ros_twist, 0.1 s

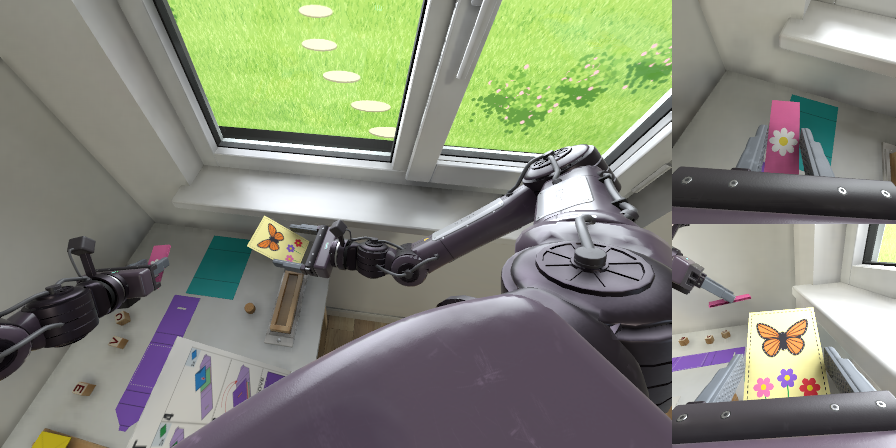R 458 -102 939, 72 67 -19, 68 -73 1, 90. L 551 177 956, 68 -31 -67, -42 -91 0, 36. Base. Camera 117 -37 1473, 51 -30 -81, -50 -86 0

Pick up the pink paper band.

right_twist: {linear: {x: 0.112, y: 0.167, z: -0.074}, angular: {x: -0.34, y: 0.31, z: 0.13}}
right_gripper: {position: 0.089}
left_twist: {linear: {x: 0.000, y: 0.000, z: 0.000}, angular: {x: 0.00, y: 0.00, z: 0.00}}
left_gripper: {position: 0.034}
cmd_vel: {linear: {x: 0.000, y: 0.000}, angular: {z: 0.00}}
